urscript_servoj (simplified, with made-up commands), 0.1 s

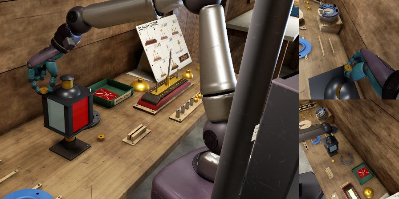R joints 7 28 37 87 9 41 -43, 545 265 231, -1 0 -100, 49 87 0, 10, tips 15 28 125, 15 63 125, 7 45 70, -10 42 61, -21 40 56. Torso joints 646. Camera -295 596 665, 65 -60 -46, -64 -76 8
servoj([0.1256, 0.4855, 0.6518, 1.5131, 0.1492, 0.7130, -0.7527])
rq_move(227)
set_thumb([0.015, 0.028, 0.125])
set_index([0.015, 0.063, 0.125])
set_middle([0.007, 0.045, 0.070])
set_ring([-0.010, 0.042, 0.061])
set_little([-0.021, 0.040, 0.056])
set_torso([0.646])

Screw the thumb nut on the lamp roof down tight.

servoj([0.1250, 0.4853, 0.6512, 1.5127, 0.1488, 0.7130, -0.7515])
rq_move(216)
set_thumb([0.017, 0.025, 0.124])
set_index([0.015, 0.067, 0.125])
set_middle([0.007, 0.045, 0.069])
